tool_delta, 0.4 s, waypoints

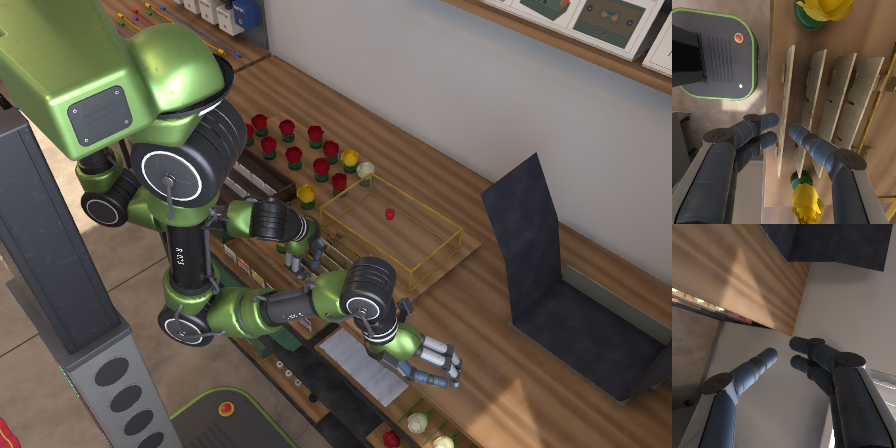R 155 918 546, 76 61 -21, 59 -79 -15, 13, tips 0 -15 146, 12 14 146, -12 14 147. L -97 1104 954, 6 100 6, 73 -9 68, 12, tips 0 15 146, 12 -14 146, -12 -14 146. Base. Camera 1164, -2 71 70, 100 3 0

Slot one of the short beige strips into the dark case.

R500500500500500500499t500500500i500500500m500500500 L500499514500500500501t500500500i500500500m500500500 B500500500
